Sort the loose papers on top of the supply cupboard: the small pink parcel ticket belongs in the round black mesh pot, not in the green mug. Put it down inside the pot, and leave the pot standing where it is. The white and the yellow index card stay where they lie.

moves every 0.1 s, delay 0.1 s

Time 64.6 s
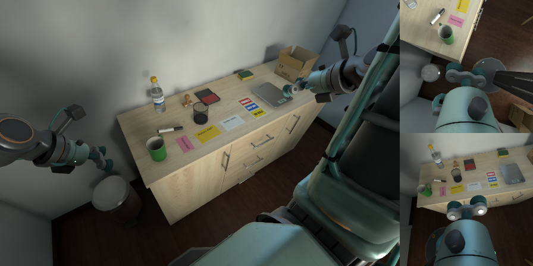C550 R563569350466566567584488554040e539487280 L441595311537586536562506422040e387513231

hold
R497502503501499499500
R491505508501497497500e501500503
R483510515502494495500e502500503
R474516520504492493500e504501507
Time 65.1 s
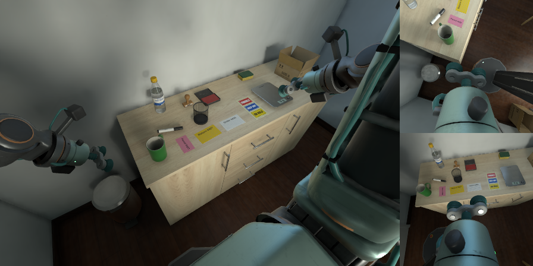C550 R561571353466567566581485556040e539487280 L441595311537586536562506422040e387513231

R468522523505491491500e499503515
R464524523505490490500e476511533
R462525523504489490500e453522545
R460527524503489489500e450527540
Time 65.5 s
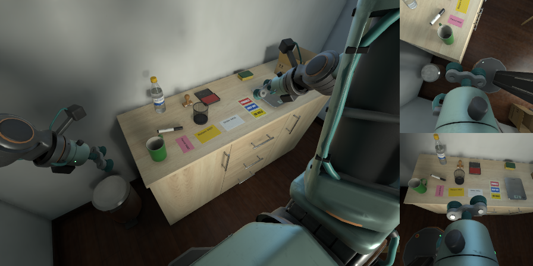C550 R548579361465566566571473565040e534490289 L441595311537586536562506422040e386513232

R460528522503489489500e460524527
R462528519502489490500e466522519
R464529517501490490500e468523514
R464530517501490489500e476518510
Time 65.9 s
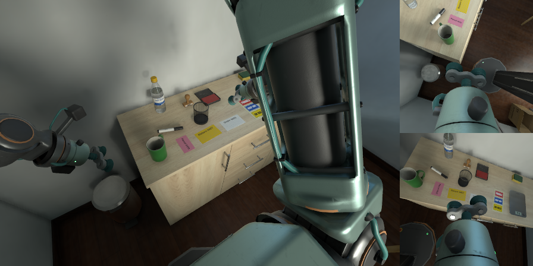C550 R529593372466571562551459575040e516500302 L441595311537586536562506422040e387513231

R463531517500490489500e487512508
R463532517498490489500e493509509
R464533515497490489500e496510512
R465533514497490489500e498510516
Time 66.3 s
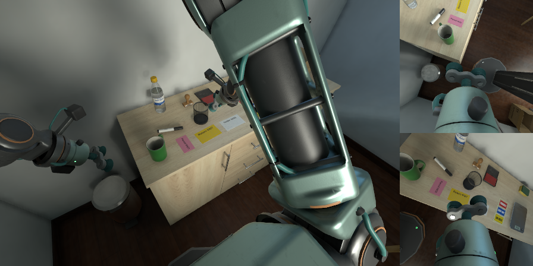C550 R512607379469577555531453583040e509507307 L441595311537586536562506422040e387513231

R466534513496490488500e500513520
R466536513495490488500e493519520
R467537512494490489500e485527520
R469539510493490489500e488529522
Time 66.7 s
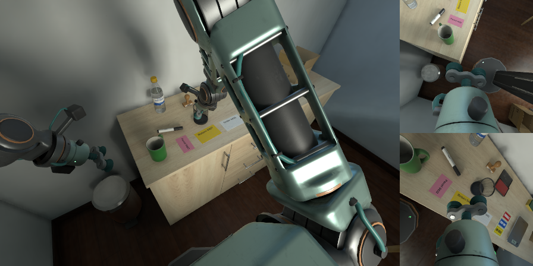C550 R497623385475586545510456589040e507514315 L441595311537586536562506422040e387513231

R471540509491490489500e488532522
R473541509491490489500
R476543508490490489500
R479545506490491490500
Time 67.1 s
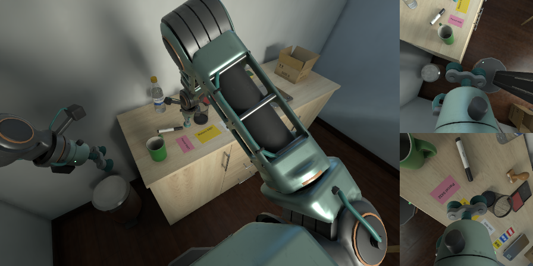C550 R484642389485594530489469594040e500528325 L441595311537586536562506422040e387513231

R484545504490491491500
R489543503490492491500
R493535502493494494500
R497524501
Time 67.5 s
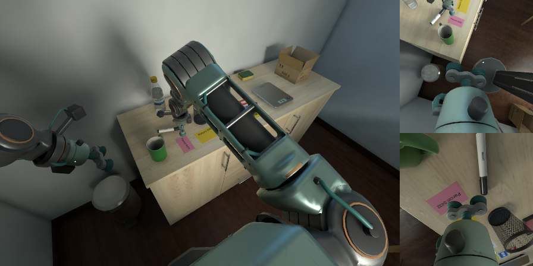C550 R478661391496599513473487595040e496549333 L441595311537586536562506422040e387513231

R500513499
R500504499500500500500
hold
R500500500
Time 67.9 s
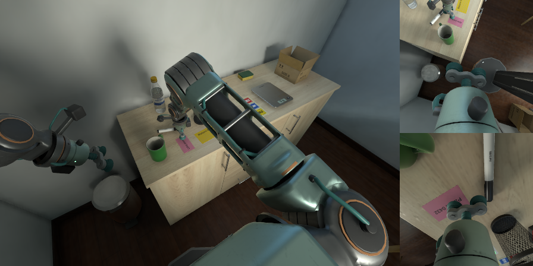C550 R477666391497599512472488595040e496555336 L441595311537586536562506422040e387513231

R500500500500500501460
R500501500
R500503500
R501505499
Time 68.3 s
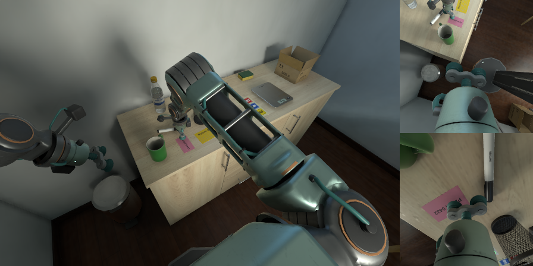C550 R477667391496599512472488595040e496555336 L441595311537586536562506422040e387513231

R501505500500501500500
R500506500
R500506500
R500505500
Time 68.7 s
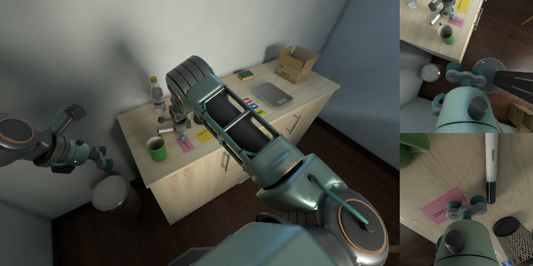C550 R477669391496599511473488595000e496557336 L441595311537586536562506422040e387513231

R500505500
R500505500
R500505500
R501505500
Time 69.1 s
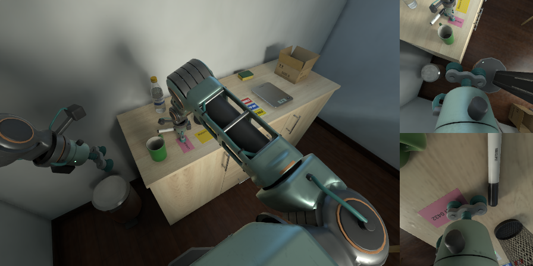C550 R477672391496599512473488595000e496559337 L441595311537586536562506422040e387513231

R501506499
R500506500
R500500500
hold
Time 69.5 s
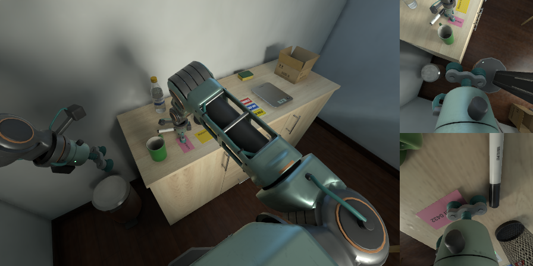C549 R477673392496599511473488596000e497561338 L441595311537586536562506422040e387513232

hold
hold
hold
hold
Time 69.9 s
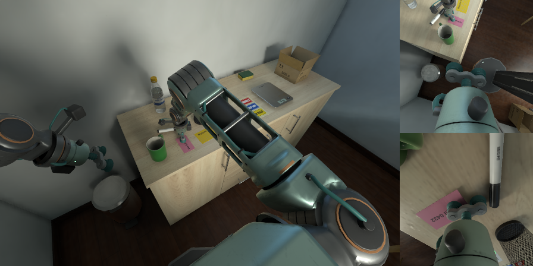C550 R477673391496599511473488596000e497560337 L441595311537586536562506422040e387513231

R500493500501500500500
R500484500502500500500
R501474500505501502500
R502466502510502505500
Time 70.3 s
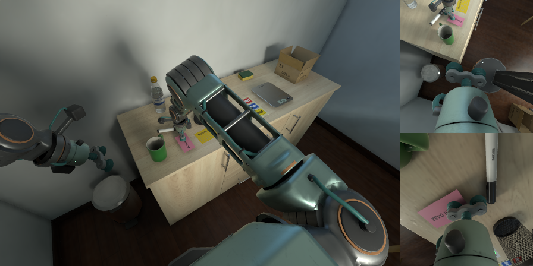C550 R477668391496599513473486595000e496557336 L441595311537586536562506422040e387513231

R503465503513502506500
R503467504515502507500
R504468506516502507500e503470487
R505469507516502507500e507473490
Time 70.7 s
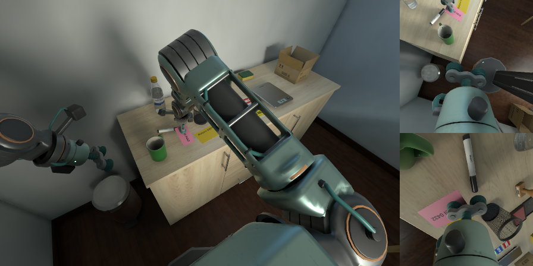C550 R479653393487593533479464591000e496543330 L441595311537586536562506422040e387513231

R506470509516502507500e505477490
R507470509515502507500e502481489
R509471511516503508500e506483493
R509472513516503508500e515484500
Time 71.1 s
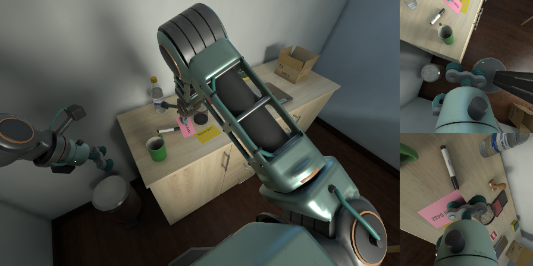C550 R482639397479581555487442580000e498532326 L441595311537586536562506422040e387513231

R511473515516502507500e515487502
R513475516516502507500
R514477518516502507500
R514479519516502508500
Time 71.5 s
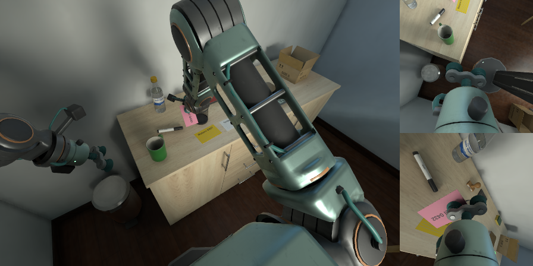C550 R487627404473563573497424564000e504526326 L441595311537586536562506422040e386513231

R516482521516503508500
R518486523516503507500
R518490525516502507500e506514515
R518493525516502507500e507518518
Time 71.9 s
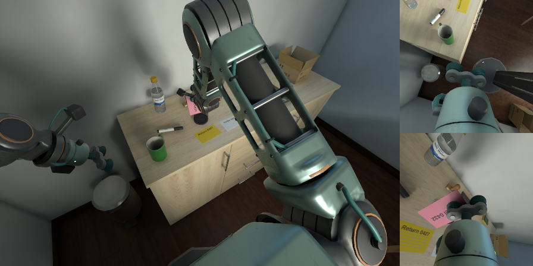C550 R494620413470540586508411545000e508527330 L441595311537586536562506422040e387513231

R517497524516502507500e509522520
R517501521514502506500e511523520
R513503516510502505500e510519516
R508502510507501503500
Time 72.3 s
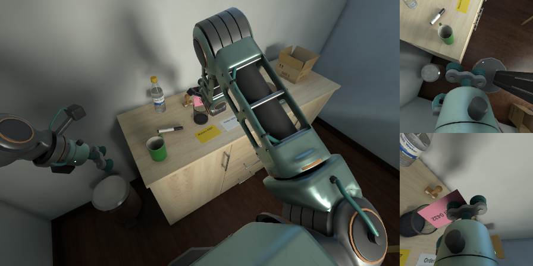C550 R501619423470518594519405525000e512536338 L441595311537586536562506422040e387513231

R504501504504501502500
hold
hold
hold
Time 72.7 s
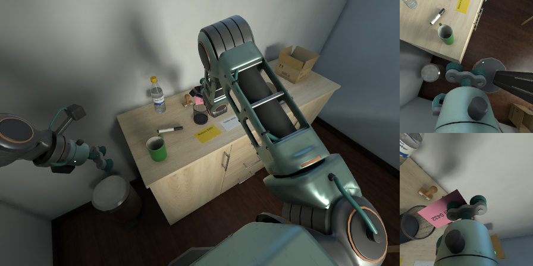C550 R503620425470513595521404520000e514540341 L441595311537586536562506422040e387513231

R500503500501500500500
R499506500502500500500
R499510499
R499514499502501500500
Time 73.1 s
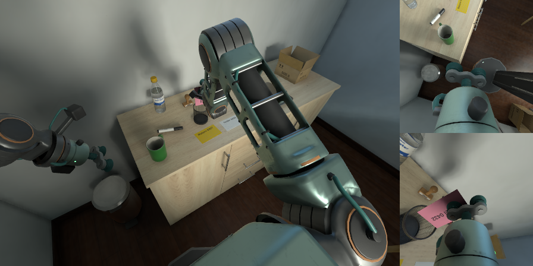C550 R503621425470512595521404519000e514541342 L441595311537586536562506422040e387513231

R499516500
R500518500
R500523500
R500527500500499500500
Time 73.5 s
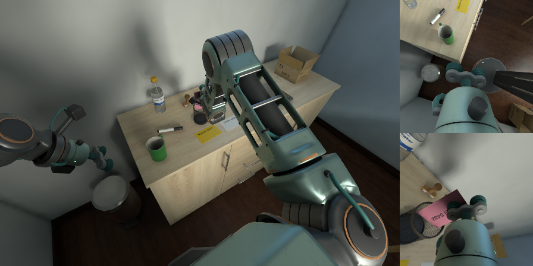C550 R502629425471511595521404517000e516547345 L441595311537586536562506422040e387513231

R501529500e499526507
R501529499500500500500e499526506
R500526499
R500520500
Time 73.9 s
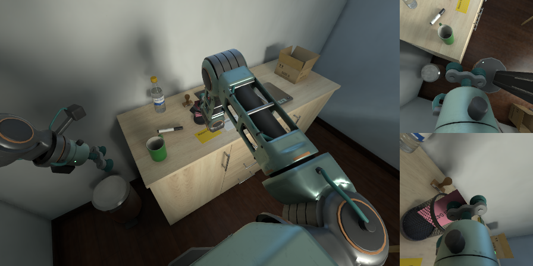C550 R502642425471511595521404518000e516558348 L441595311537586536562506422040e387513231

R500514500
R500508499
R500503499
hold
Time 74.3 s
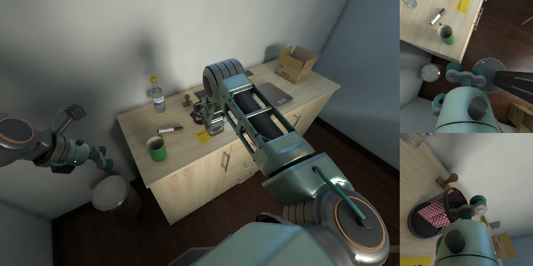C550 R502648425471511595521404518000e517564350 L441595311537586536562506422040e387513231

hold
hold
R500500500500500500530
hold
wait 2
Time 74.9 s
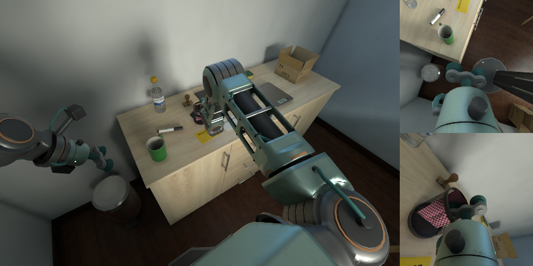C550 R502648425471511595521404518000e517564350 L441595311537586536562506422040e387513231

hold
hold
R500499500
R500493500
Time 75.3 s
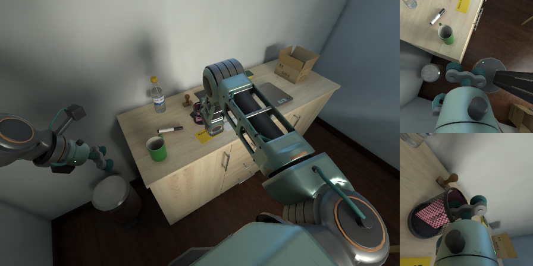C550 R502648425471511595521404518040e517564350 L441595311537586536562506422040e387513231

R500485500
R500474499
R501464497499500500500e495466490
R501461495495500498500
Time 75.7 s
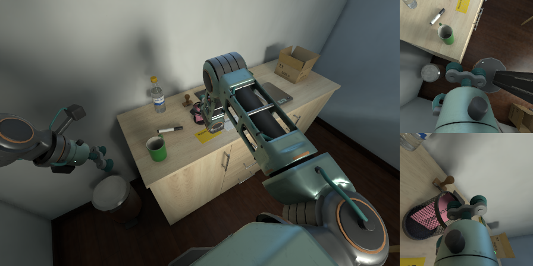C550 R502641425471511595521404518040e517558348 L441595311537586536562506422040e387513231

R502462492490500496500
R504467489486501495500
R505474486484501495500e490458473
R506479483484500495500e493463474
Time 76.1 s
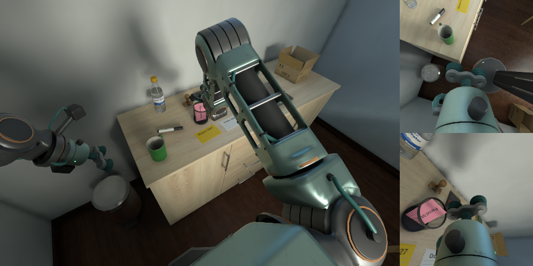C550 R504625421472526592517406531040e512538340 L441595311537586536562506422040e387513231

R507482480484500495500e500466477
R508485476485500496500e504468478
R509487473487500496500
R507490477491500497500
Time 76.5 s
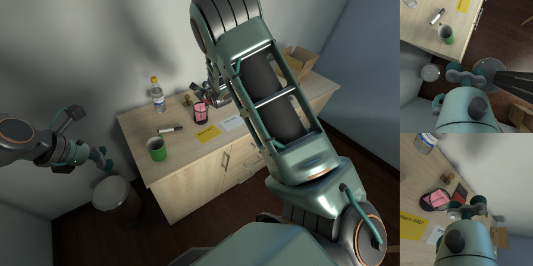C550 R506617414474546585511414550040e511523329 L441595311537586536562506422040e387513231

R505494484495500499500
R503498493
R501501499
hold
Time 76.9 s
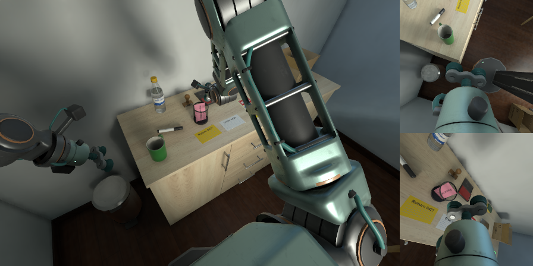C550 R509614405476556579508420559040e513516324 L441595311537586536562506422040e387513232

R500500500
hold
hold
hold
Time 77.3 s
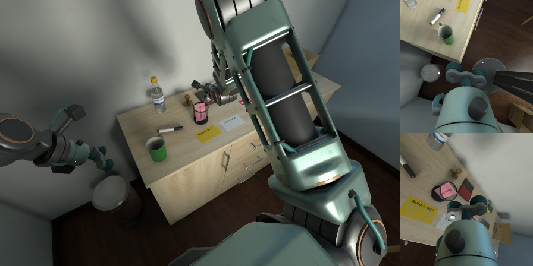C550 R509614405476556579508420560040e513516324 L441595311537586536562506422040e387513231

hold
hold
hold
hold
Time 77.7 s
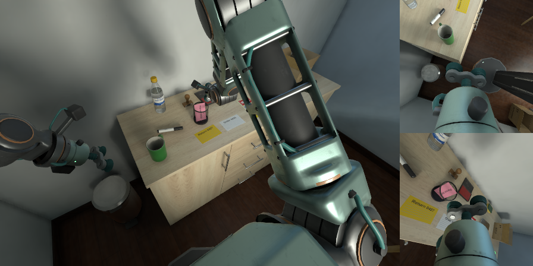C550 R509614405476556579508420560040e513516324 L441595311537586536562506422040e387513231

hold
hold
hold
hold
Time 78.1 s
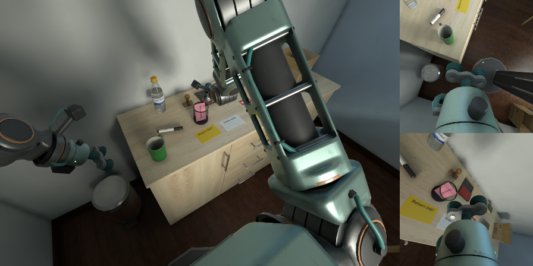C550 R509614405476556579508420560040e513516324 L441595311537586536562506422040e387513231

done
